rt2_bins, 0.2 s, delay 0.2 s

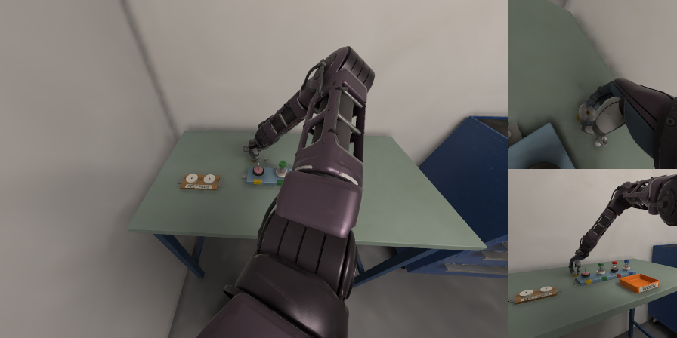R 354 -558 874, 0 0 -100, 76 -65 0, 29, tips 13 19 105, 20 61 106, 5 59 105, -8 34 51, -18 34 46. Base. Head -61 46. Camera 89 -74 1370, 34 -61 -72, -88 -48 0

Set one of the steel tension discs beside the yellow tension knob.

0 128 128 128 128 128 128 146 128 127 128 128 129 128 128 129 128 128 128 128 128 128 128 128 128 128 128 128
